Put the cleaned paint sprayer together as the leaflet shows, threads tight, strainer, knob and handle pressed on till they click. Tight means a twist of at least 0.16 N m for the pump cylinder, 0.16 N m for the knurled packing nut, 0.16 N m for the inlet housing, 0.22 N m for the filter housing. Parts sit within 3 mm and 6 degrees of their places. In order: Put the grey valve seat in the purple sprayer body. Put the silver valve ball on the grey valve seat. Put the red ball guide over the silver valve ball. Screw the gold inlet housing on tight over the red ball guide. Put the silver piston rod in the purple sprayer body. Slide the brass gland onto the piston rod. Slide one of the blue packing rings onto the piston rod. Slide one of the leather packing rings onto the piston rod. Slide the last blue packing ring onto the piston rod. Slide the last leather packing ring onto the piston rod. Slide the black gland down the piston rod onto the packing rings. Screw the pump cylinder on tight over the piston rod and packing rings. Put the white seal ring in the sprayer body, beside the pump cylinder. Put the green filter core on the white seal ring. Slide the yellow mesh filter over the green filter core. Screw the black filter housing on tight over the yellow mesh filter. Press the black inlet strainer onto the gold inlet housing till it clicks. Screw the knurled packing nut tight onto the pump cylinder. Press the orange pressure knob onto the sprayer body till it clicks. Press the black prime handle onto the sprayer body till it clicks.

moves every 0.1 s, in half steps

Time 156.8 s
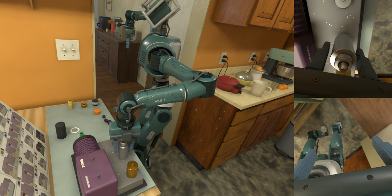C529 R473571575500600500498500600110e517514635 L492629367500600500592500539050e562558390

L500500500500380500500
L500500500500380500500e504504500
L500500500500382500500
L500500500500382500500e500504498
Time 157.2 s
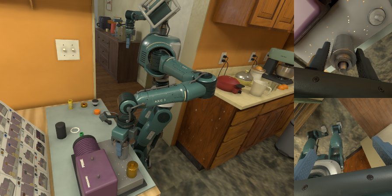C529 R473571575500600500498500600110e517514635 L492629367500600500530500595050e562559390

L500500500502382500500
L500500500502380500500e502508504
L500500500500382500500
L500500500500382500500e502506502
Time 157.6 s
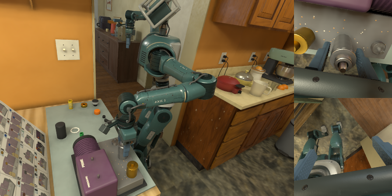C529 R473571575500600500498500600110e517514635 L492629367500600500456500590050e562559390

L500500500500382500500
L500500500500380500500e500504500
L500500500500382500500
L500500502500382500500e502506502
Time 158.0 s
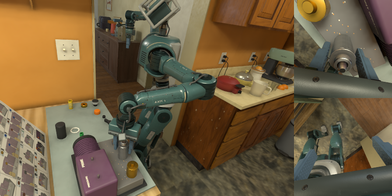C529 R473571575500600500498500600110e517514635 L492629367500600500401500515050e562560390

L500500500500382500500
L500500500500382500500e500504500
L500500500500382500500
L500500500500382500500e502508502
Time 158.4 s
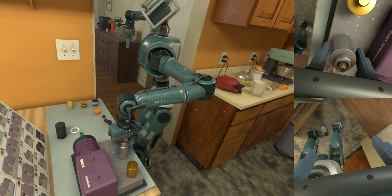C529 R473571575500600500498500600110e517514635 L492629367500600500425500434050e562561390

L500500500500386500500
L500500500500414500500
L500500500500446500482
L500500500500474500500e502508502
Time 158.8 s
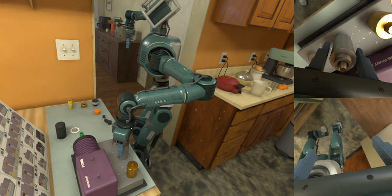C529 R473571575500600500498500600110e517514635 L492629367500600500475500403050e562561390

hold
hold
L500500500500508500500
L500500500500548500500
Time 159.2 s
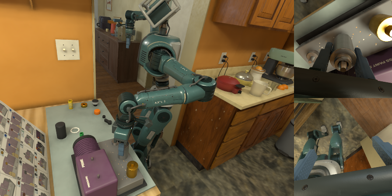C529 R473571575500600500498500600110e517513635 L492629367500600500480500402041e562562390

L500500500500592500500
L500500500500614500500e500500500
L500500500500618500500
L500500500500618500500
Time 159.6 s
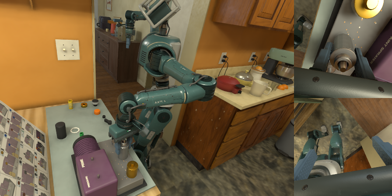C529 R473571575500600500498500600110e517514635 L492629367500600500419500441041e562561390

L500500500500618500500e500496500
L500500500500618500500
L500500500500618500500e500498500
L500500500500620500500
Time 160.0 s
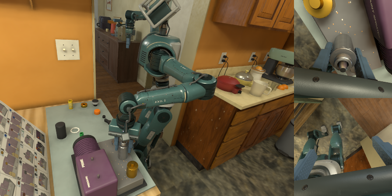C529 R473571575500600500498500600110e517514635 L492629367500600500401500513041e562560390

L500500500500620500500e500498500
L500500500500618500500
L498500500500618500500e500498500
L498500500500618500500
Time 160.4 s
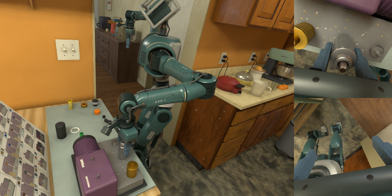C529 R473571575500600500498500600110e517514635 L492629367500600500455500589041e562559390

L498500500500620500500e498502502
L498500500500620500500
L498500500500618500500
L498500500500618500500e498496498
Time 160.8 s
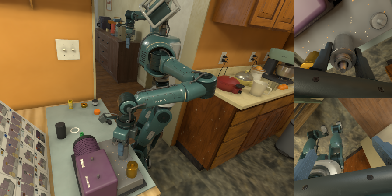C529 R473571575500600500498500600110e517514635 L492629367500600500539500592041e562558390

L498500500500620500500
L498500500500620500500e502500500
L498500500500618500500
L500500500500618500500e500500500
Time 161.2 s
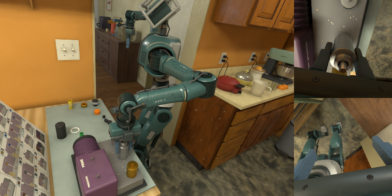C529 R473571575500600500498500600110e517514635 L492629367500600500595500530041e562558390

L500500500500620500500
L500500500500618500500e502502500
L500500500500612500500
L500500500500586500500
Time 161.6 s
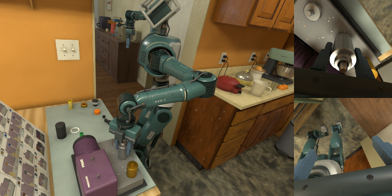C529 R473571575500600500498500600110e517514635 L492629367500600500586500448041e562558390

L500500500500554500500
L500500500500526500500
hold
L500500500500502500500
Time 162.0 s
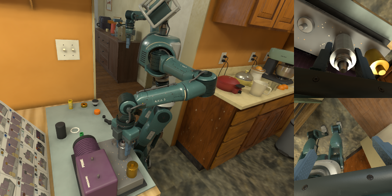C529 R473571575500600500498500600110e517514635 L492629367500600500570500429041e561557390

hold
hold
L500500500500500500514
L500500500500500500508
hold
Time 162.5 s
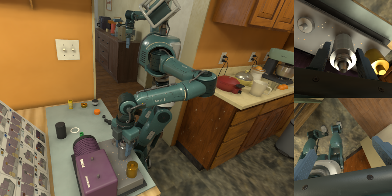C529 R473571575500600500498500600110e517514635 L492629367500600500570500428049e561557390

hold
L500500500500492500500
L500500500500452500500e504504502
L500500500500408500500
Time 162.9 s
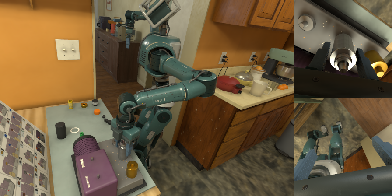C529 R473571575500600500498500600110e517514635 L492629367500600500579500438049e562557390

L500500500500386500500e502508500
L500500500500382500500
L500500500500382500500
L500500500500380500500e502504500
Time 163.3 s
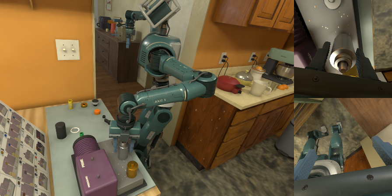C529 R473571575500600500498500600110e517514635 L492629367500600500598500518049e562558390

L500500500500382500500
L500500500500382500500e500506498
L500500500500382500500
L500500500500382500500e500502498
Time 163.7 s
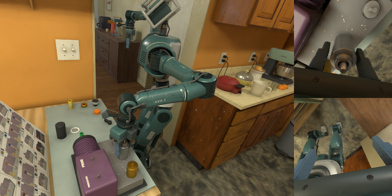C529 R473571575500600500498500600110e517514635 L492629367500600500550500587049e562559390

L500500502502382500500
L500500502502380500500e500504498
L500500500500380500500
L500500498500382500500e502506500
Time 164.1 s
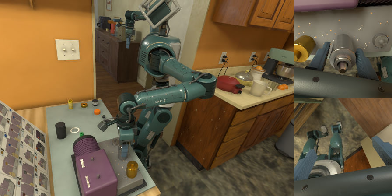C529 R473571575500600500498500600110e517514635 L492629367500600500466500594049e562559390

L500500500500382500500
Re500500500 L500500500500382500500e502508500
L500500500500382500500
L500500500500382500500e498506500
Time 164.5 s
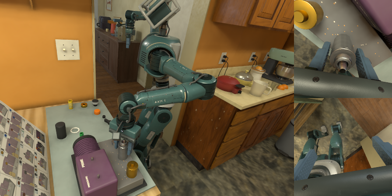C529 R473571575500600500498500600110e517514635 L492629367500600500407500536049e562560390

L500500500500382500500
L500500500500382500500e502510502
L500500500500380500500
L500500500500380500500
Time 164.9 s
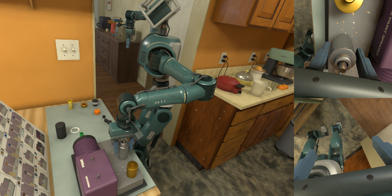C529 R473571575500600500498500600110e517514635 L492629367500600500412500452049e562561390

L500500500500382500500e500502500
L500500500500388500500
L500500500500414500500
L500500500500446500482e502508502
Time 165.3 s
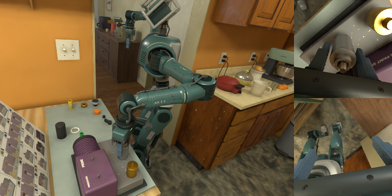C529 R473571575500600500498500600110e517514635 L492629367500600500471500404049e562561390

L500500500500474500500
L500500500
hold
L500500500500508500500
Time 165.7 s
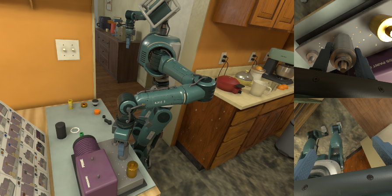C529 R473571575500600500498500600110e517514635 L492629367500600500482500402041e562562390

L500500500500548500500
L500500500500592500500
L500500500500614500500e500498500
L500500500500618500500
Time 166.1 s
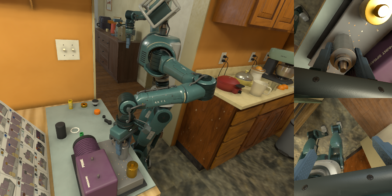C529 R473571575500600500498500600110e517514635 L492629367500600500433500426041e562561390

L500500500500618500500
L500500500500620500500e500496500
L500500500500618500500
L500500500500618500500e500500500
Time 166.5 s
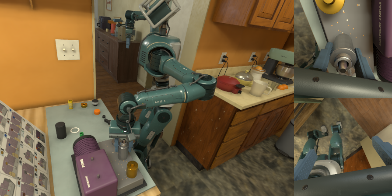C529 R473571575500600500498500600110e517514635 L492629367500600500400500492041e562560390

L500500500500618500500
L500500500500620500500
L500500500500620500500e496496500
L498500500500618500500
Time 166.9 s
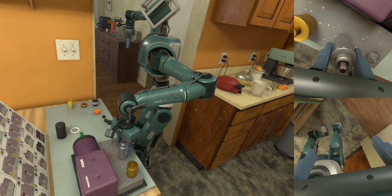C529 R473571575500600500498500600110e517514635 L492629367500600500437500578041e562559390

L498500500500618500500e500500500
L498500500500620500500
L500500500500618500500e500498498
L498500500500618500500
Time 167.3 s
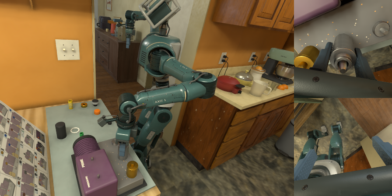C529 R473571575500600500498500600110e517514635 L492629367500600500518500598041e562559390

L498500500500618500500e498500498
L498500500500620500500
L498500500500620500500e498502498
L498500500500620500500
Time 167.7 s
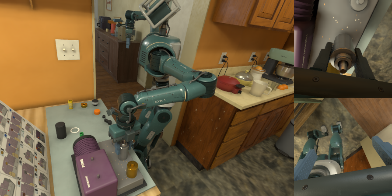C529 R473571575500600500498500600110e517514635 L492629367500600500581500559041e562558390

L500500500500618500500e500500500
L500500500500618500500
L500500500500618500500e502502500
L500500500500614500500
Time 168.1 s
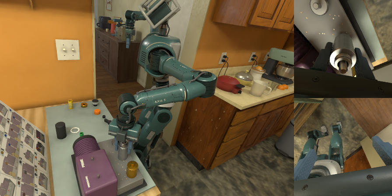C529 R473571575500600500498500600110e517514635 L492630367500600500594500466041e562558390

L500500500500586500500
L500500500500554500500
L500500500500526500500
hold
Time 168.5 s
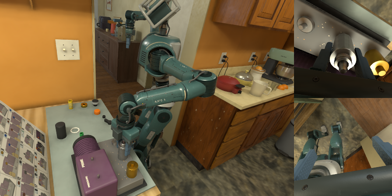C529 R473571575500600500498500600110e517514635 L492630367500600500570500429041e561557390

hold
L500500500500500500514
L500500500500500500508
hold
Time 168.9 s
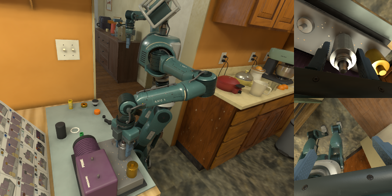C529 R473571575500600500498500600110e517514635 L492630367500600500569500428049e561557390

hold
L500500500500492500500
L500500500500452500500e504504502
L500500500500408500500
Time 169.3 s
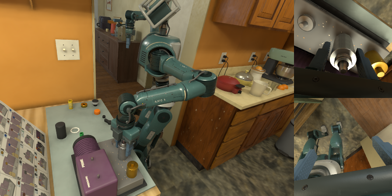C529 R473571575500600500498500600110e517514635 L492630367500600500579500438049e561557390

L500500500500386500500e502508500
L500500500500382500500
L500500500500380500500
L500500500500380500500e502502500
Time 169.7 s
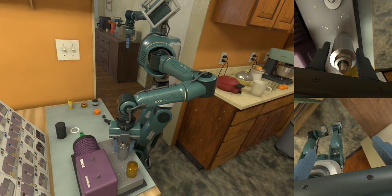C529 R473571575500600500498500600110e517514635 L492630367500600500598500519049e562558390

L500500500500382500500
L500500500500382500500e500506498
L500500500500382500500
L500500500500382500500e500504498
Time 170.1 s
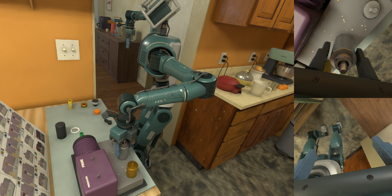C529 R473571575500600500498500600110e517514635 L492629367500600500550500587049e562559390

L500500502502382500500
L500500502502380500500e500504498
L500500500500382500500
L500500498500382500500e500510502
